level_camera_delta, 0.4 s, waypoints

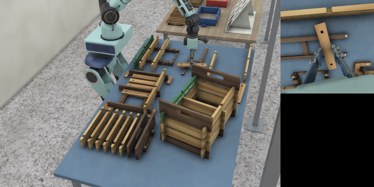R 246 1096 1703, 1 100 -1, -16 -1 -99, 33. Base. Camera 1944, -4 61 79, 100 7 0

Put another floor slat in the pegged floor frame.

R433442440491504502467 B500500500
